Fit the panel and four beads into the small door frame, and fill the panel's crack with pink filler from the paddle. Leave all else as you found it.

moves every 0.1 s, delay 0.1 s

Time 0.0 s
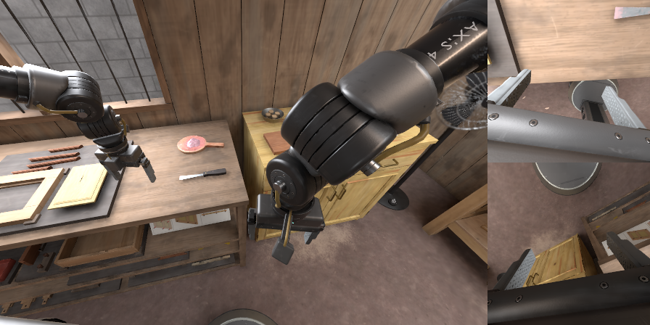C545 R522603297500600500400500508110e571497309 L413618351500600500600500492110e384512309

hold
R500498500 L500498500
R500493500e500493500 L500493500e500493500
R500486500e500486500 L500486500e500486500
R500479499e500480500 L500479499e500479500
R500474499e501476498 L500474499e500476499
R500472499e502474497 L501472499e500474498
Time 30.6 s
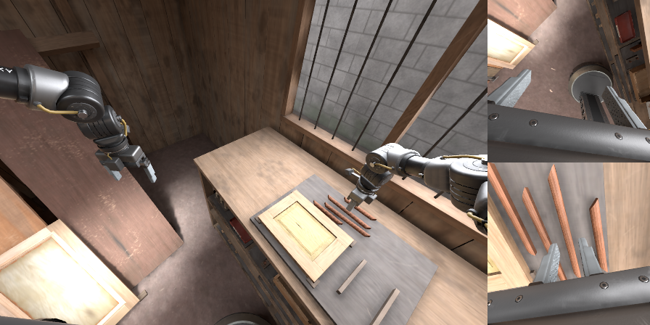C545 R617678361500600500581500559030e619575310 L413618351500600500600500492110e384512309

R500518501
R500510500
hold
hold
hold
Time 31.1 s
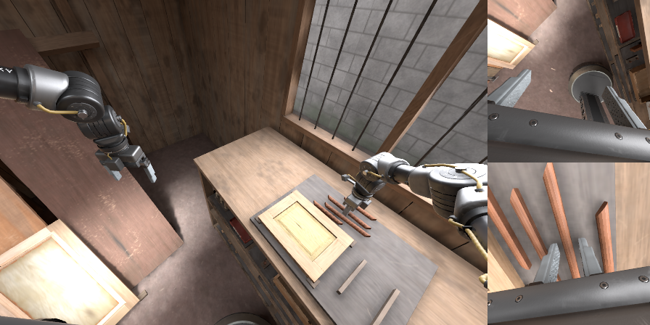C545 R617684361500600500581500559030e616579310 L413618351500600500600500492110e384512309

R500500500500500500470
hold
hold
hold
hold
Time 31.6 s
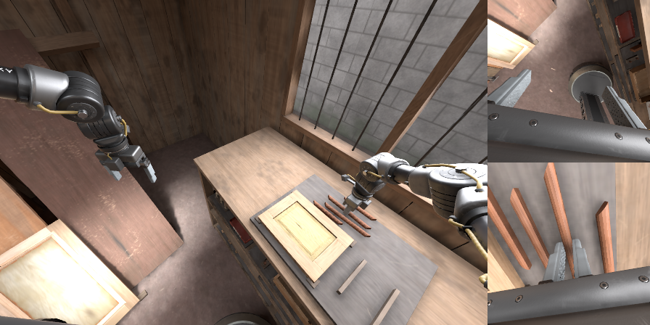C545 R617684361500600500581500559013e616579310 L413618351500600500600500492110e384512309

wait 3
R500484500
R498469499500502501500
R492466496500511501500
R484476492500522500500
R475488489500533500500
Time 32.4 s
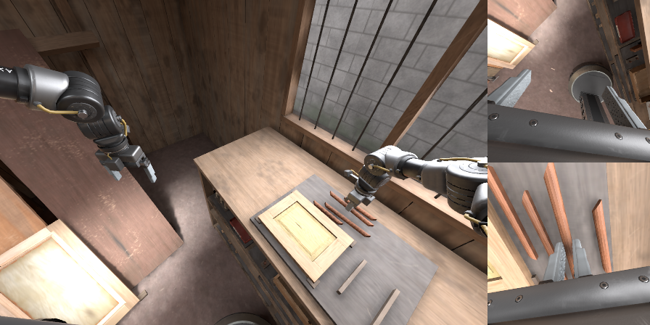C545 R615675360500600500586500552013e623571308 L413618351500600500600500492110e384512309

R469495486500541500500
R466500485500545500500
R466500484500546500500
R466500484500546501500
R466500484500546501500
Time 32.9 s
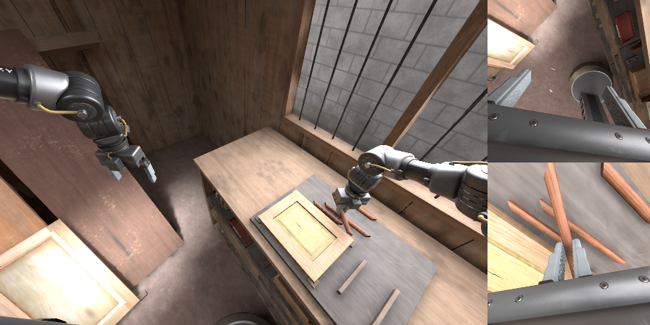C545 R600673353500600501599500484013e625576305 L413618351500600500600500492110e384512309

R466500484499546500500
R466500485499547500500
R466500486500546500500e491504506
R466501485500547500500e490500508
R465500484500547500500e488497510
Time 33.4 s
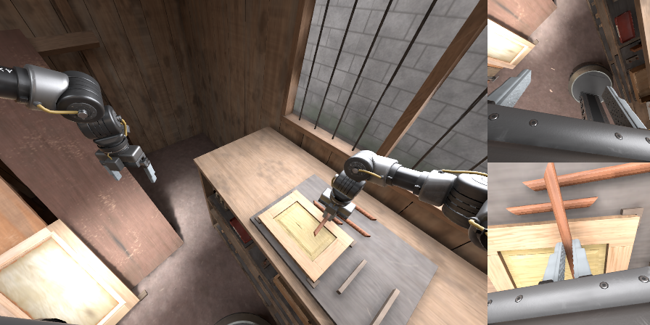C545 R585673346500600500565500424013e623580305 L413618351500600500600500492110e384512309

R465500484500547501500e487497510
R466499484500546501500e485498511
R466499484499546500500e483497512
R466500484499546500500e480498513
R466500485500547500500e478498513
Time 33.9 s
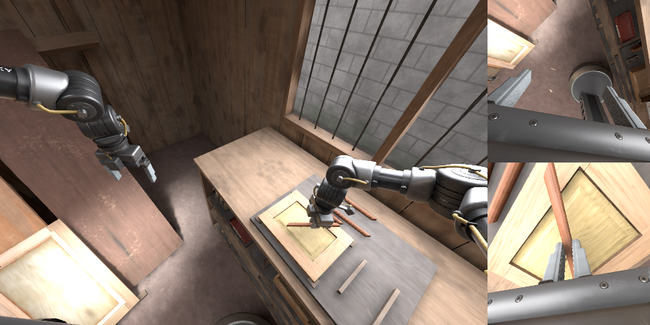C545 R566672338500600500484500401013e614578312 L413618351500600500600500492110e384512309

R466500485500546500500e478500512
R467500485500545500500e477499512
R474504487499537500500e478504509
R482508491498526499500e481508506
R491511495498513499500
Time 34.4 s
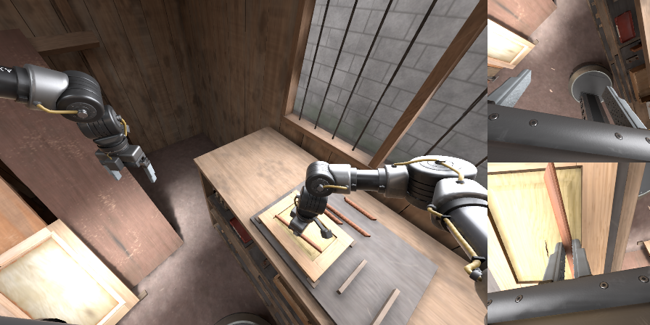C545 R552674331501600500424500435013e603580317 L413618351500600500600500492110e384512309

R497510499498505499500
R500507500
hold
hold
hold
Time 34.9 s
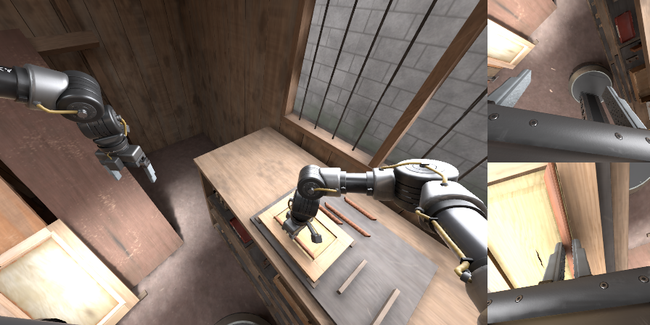C545 R550677330502600497419500441013e601582317 L413618351500600500600500492110e384512309

R501502499
R501504498
R501504498
R500503500
R499501502
R498501502
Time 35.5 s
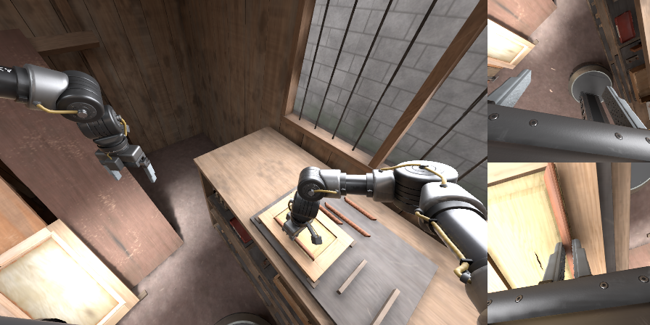C545 R550678330502600497419500441013e601583317 L413618351500600500600500492110e384512309

R498501502501500501500
R499503500503500502500
R499503499502500503500
R499502498499500505500
R499501498496500506500
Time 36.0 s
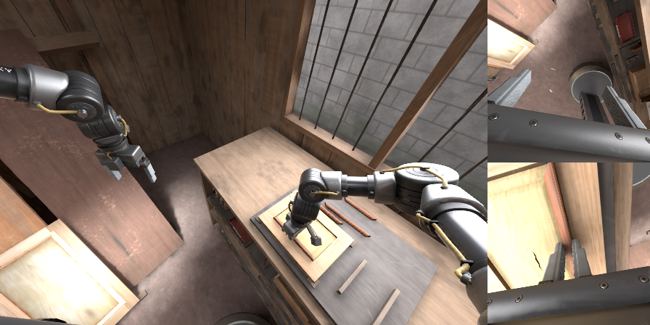C545 R550679330499600499419499441013e603584316 L413618351500600500600500492110e384512309

R500502498495500507510
R499501499497500505508
hold
R500500500
hold
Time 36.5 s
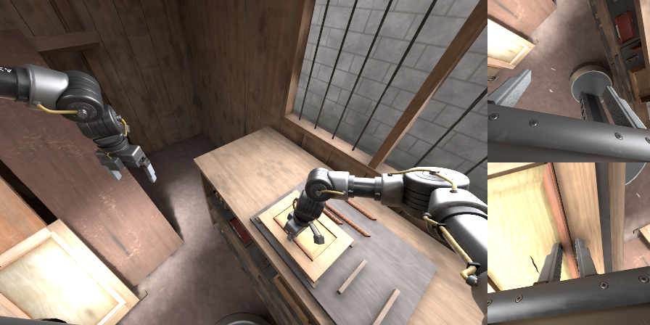C545 R549680330491599494420490441021e606585314 L413618351500600500600500492110e384512309

R501500500
hold
hold
hold
R502486500500500500510
R506475502500500499507
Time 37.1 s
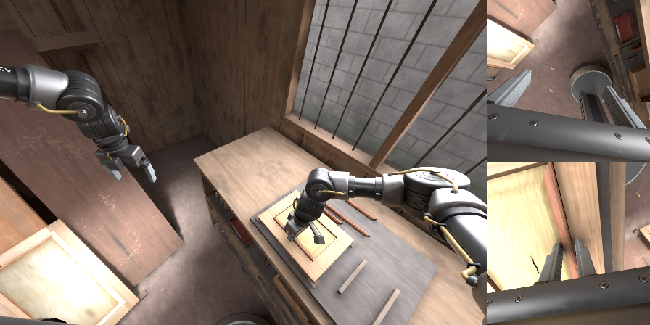C545 R550680330492599494420490441021e607584314 L413618351500600500600500492110e384512309

R520475507503499496500
R536486511505499492500
R549495516505499493500e521484493
R553499518502498496500
R556500519
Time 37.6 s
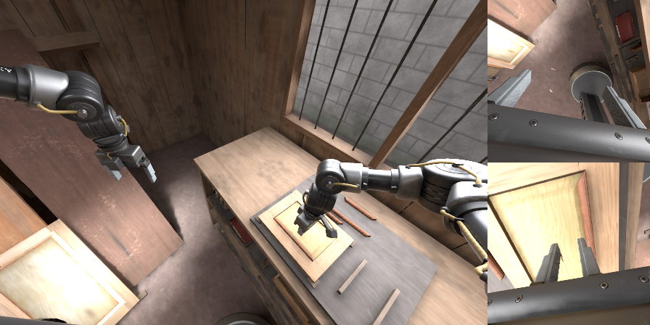C545 R564672335500600500420500440028e616576312 L413618351500600500600500492110e384512309

R557500519500498500500
R556499519
R556499519501498500500
R555500519
R555500518500498499500e512492492
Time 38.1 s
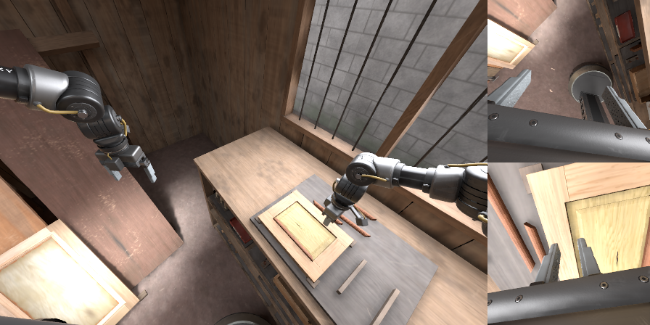C545 R592672344500600500422500437028e628573304 L413618351500600500600500492110e384512309

R551500517e507492496
R544500515500499500500
R528500509
hold
R501499501
